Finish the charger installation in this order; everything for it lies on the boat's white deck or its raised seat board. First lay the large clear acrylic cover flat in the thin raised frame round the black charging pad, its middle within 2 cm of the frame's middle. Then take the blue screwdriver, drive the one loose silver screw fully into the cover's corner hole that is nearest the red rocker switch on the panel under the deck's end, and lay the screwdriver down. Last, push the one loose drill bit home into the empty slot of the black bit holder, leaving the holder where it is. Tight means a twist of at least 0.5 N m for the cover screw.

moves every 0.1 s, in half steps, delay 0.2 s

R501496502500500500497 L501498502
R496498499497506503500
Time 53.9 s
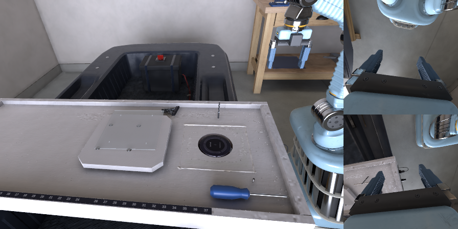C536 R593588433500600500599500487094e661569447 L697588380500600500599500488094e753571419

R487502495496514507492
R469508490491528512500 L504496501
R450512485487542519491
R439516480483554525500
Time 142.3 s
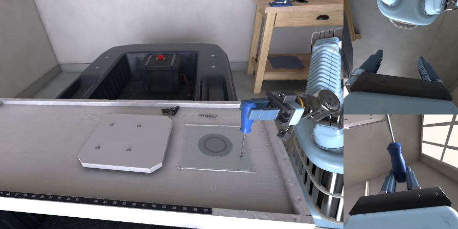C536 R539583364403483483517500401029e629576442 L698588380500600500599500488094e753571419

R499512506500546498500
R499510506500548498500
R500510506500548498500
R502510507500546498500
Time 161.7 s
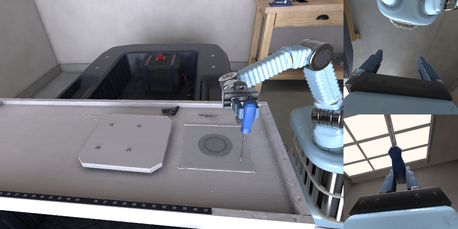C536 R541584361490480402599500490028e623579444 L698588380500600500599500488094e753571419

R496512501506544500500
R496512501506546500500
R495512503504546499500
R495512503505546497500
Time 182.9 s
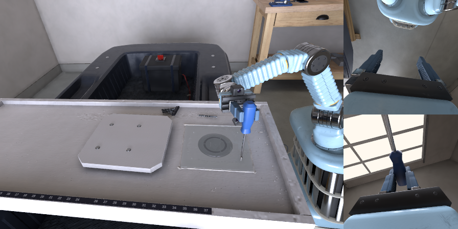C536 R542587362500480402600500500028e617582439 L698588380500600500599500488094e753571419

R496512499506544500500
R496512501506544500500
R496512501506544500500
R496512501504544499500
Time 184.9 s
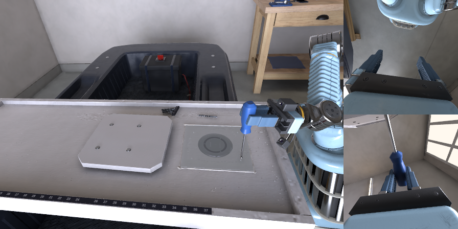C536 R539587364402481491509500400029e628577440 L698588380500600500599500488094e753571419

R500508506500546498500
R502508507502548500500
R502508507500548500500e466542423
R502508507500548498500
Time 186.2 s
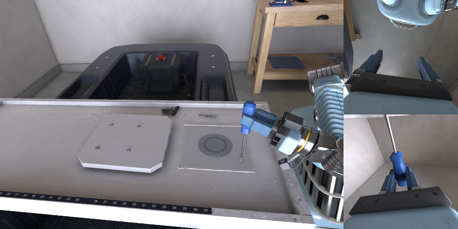C536 R539587366417481552447500415029e617592409 L698588380500600500599500488094e753571419

R502502500500486498500
R502500500500472500500
R502498500500464500500
R502498500500458498500
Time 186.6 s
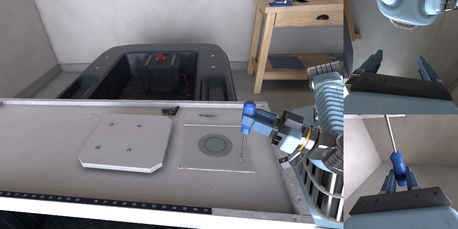C536 R539587365412480542457500410029e618589415 L698588380500600500599500488094e753571419

R500498498500456498500
R502498499500456498500
R503498497500456498500
R503498497500454498500
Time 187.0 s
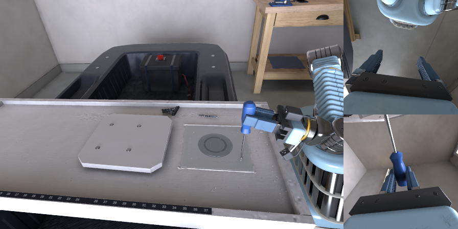C536 R539587365403481514486500401029e623581430 L698588380500600500599500488094e753571419

R503498497500454500500
R502498499500454500500
R500498498502454499500
R501500496502454499500
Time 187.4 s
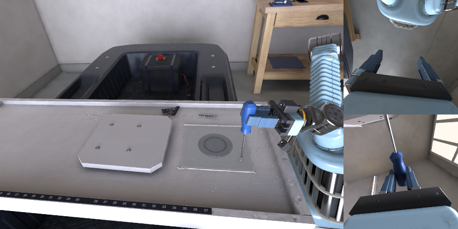C536 R539587364403480483518499402029e629576443 L698588380500600500599500488094e753571419

R503500497502454499500
R505500497502452500500
R505500497502452500500
R503500497502452499500
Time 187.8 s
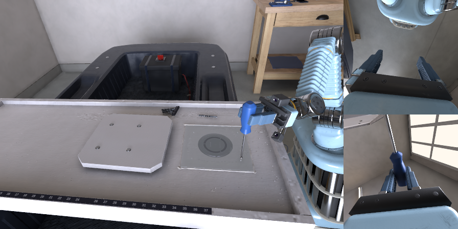C536 R539587363414480453548499412029e635574452 L698588380500600500599500488094e753571419

R503500497502454499500
R505500497502454500500
R505498497502452500500
R505498497502450500500
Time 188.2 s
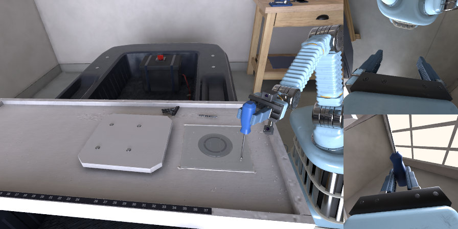C536 R540588362432481429572499431028e635574456 L698588380500600500599500488094e753571419

R507498498502452500500
R509498496501452502500
R509498496501452502500
R507498496501450502500
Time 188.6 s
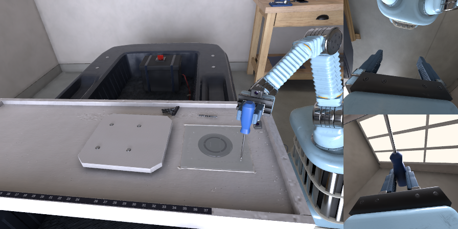C536 R540588362458481411590498457028e631575453 L698588380500600500599500488094e753571419

R507498498501452502500
R509498498501452504500
R509498498499452504500
R509498498500458502500
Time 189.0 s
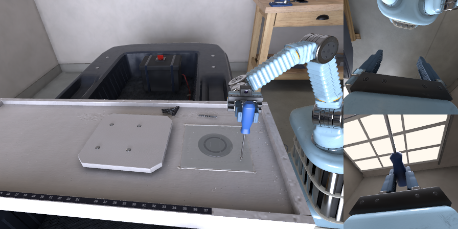C536 R541588362488481403599499488028e622579443 L698588380500600500599500488094e753571419

R506498500500468502500
R506498500499480504500
hold
hold
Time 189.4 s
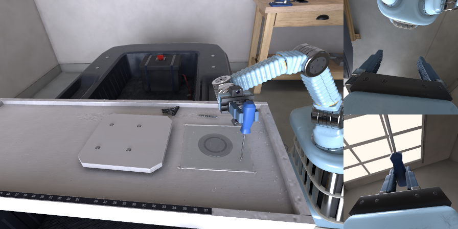C536 R542588362510481402599498510028e613585436 L698588380500600500599500488094e753571419

hold
R504500499501506502500
R502504499503516503500
R500506498503528503500
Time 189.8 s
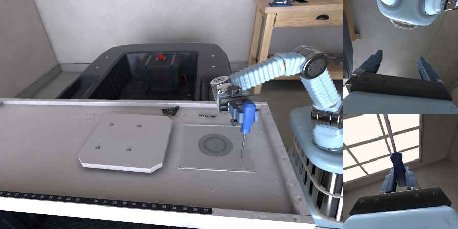C536 R542588362509481402600499509028e614585436 L698588380500600500599500488094e753571419

R499510498504536501500
R496510499504540501500
R496510499504542499500
R496510501504544499500
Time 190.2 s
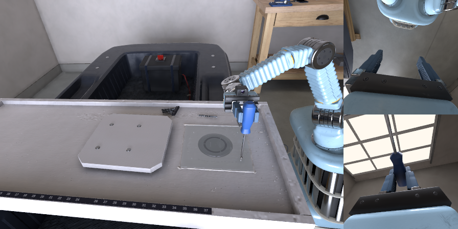C536 R541588362486481403599500486028e622579444 L698588380500600500599500488094e753571419

R498510501506544500500
R496510501506544500500
R495512503504544499500
R495512503504544499500
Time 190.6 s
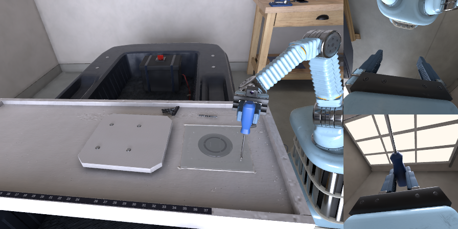C536 R540588362458481411591500457028e630575453 L698588380500600500599500488094e753571419

R495512503504546499500
R498512501505546497500
R497512503505544497500
R495512503505544497500
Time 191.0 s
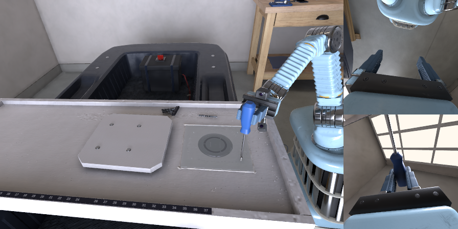C536 R540588362434481427574500433029e634574456 L698588380500600500599500488094e753571419

R495510503503546497500
R495510505502546499500
R497510505502546499500
R495510505500548498500
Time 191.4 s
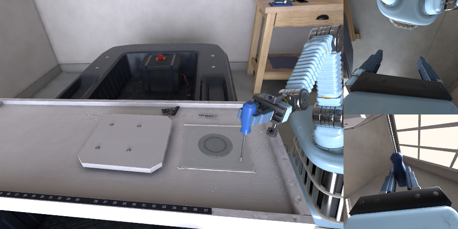C536 R540588363416481449552500415029e635574453 L698588380500600500599500488094e753571419

R495508505500548498500
R496508507500546498500
R498508508500546498500
R499508506500548498500
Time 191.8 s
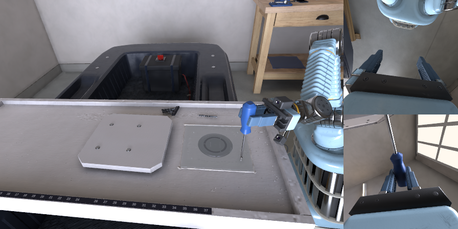C536 R539588363405482476524500403029e630575445 L698588380500600500599500488094e753571419

R499508506500548498500
R500506506500546500500
R500506506500546500500
R502506507500548500500
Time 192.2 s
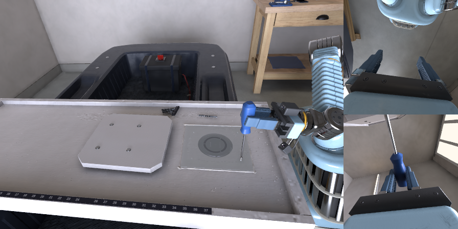C536 R539588364402482505494501400029e625579433 L698588380500600500599500488094e753571419

R502506507500548498500
R502506507500546498500e470544424
R505504505500546500500
R505504505500542500500
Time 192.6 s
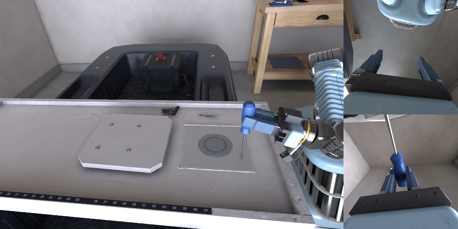C536 R539588365408481534465501406029e620586419 L698588380500600500599500488094e753571419

R505504505500532500500
R505504505498520500500
hold
hold
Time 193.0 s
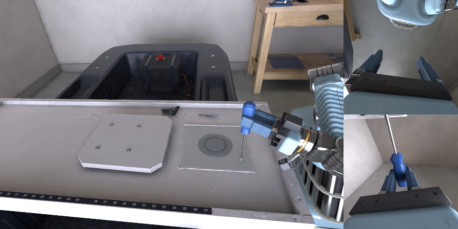C536 R539588366417481552447501415029e617592409 L698588380500600500599500488094e753571419

hold
R504504501500496498500
R504502501500486500500
R502502500500472500500
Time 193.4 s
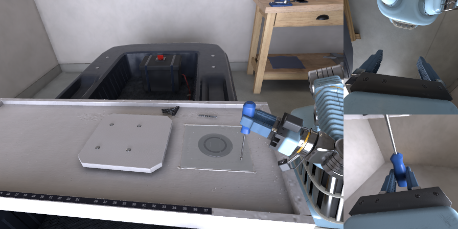C536 R539588366416481551448500415029e617592410 L698588380500600500599500488094e753571419

R500500500500462498500
R500500498500458498500
R500500498500458498500
R502500499500456498500
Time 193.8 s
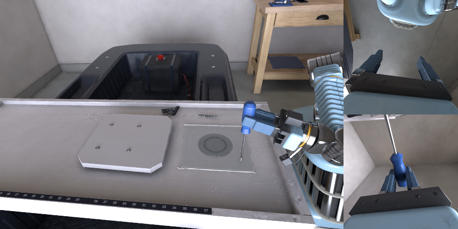C536 R539588365406481528471500404029e621584423 L698588380500600500599500488094e753571419

R502500499500456498500
R502500499500456498500
R501500496502454499500
R501500496502452499500
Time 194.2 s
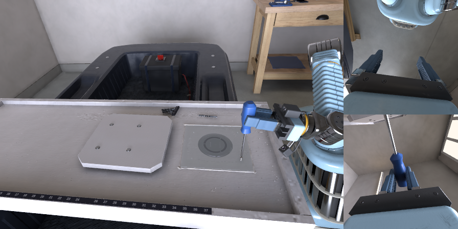C536 R539588364402480499501499400029e626578436 L698588380500600500599500488094e753571419

R503500497502452499500
R503500497502454499500
R503500497502454499500
R503500497502452499500
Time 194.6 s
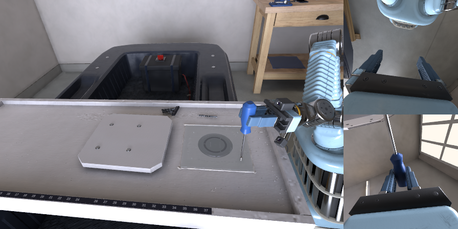C536 R539588363407480468533499406029e632574448 L698588380500600500599500488094e753571419

R505500497502452499500
R505500497502452499500
R505500497502454500500
R505500497502454500500
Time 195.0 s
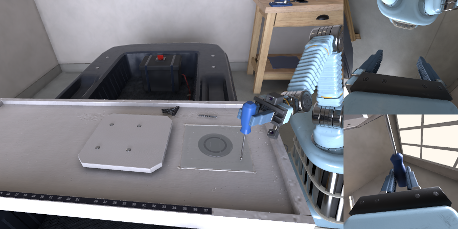C536 R540588363422481440561499421028e636573454 L698588380500600500599500488094e753571419

R505498497502452500500
R505498497504452501500
R507498498502452500500
R507498496501452502500
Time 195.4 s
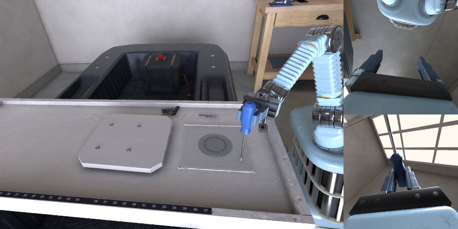C536 R540588362445481419583499444028e633574455 L698588380500600500599500488094e753571419

R509498496501452502500
R509498496501452502500
R509498498501452502500
R509498498501450502500
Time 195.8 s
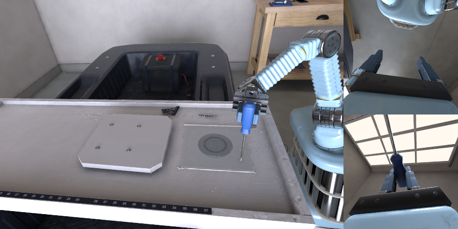C536 R541588362473481406596499472028e627577449 L698588380500600500599500488094e753571419

R509496498500452502500
R509496498499458504500
R506496500499468504500
R506496500499482504500
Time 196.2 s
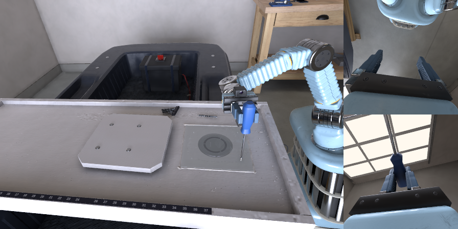C536 R542588362503481402600498503028e616583438 L698588380500600500599500488094e754571419

R504496499500492502500
hold
hold
hold
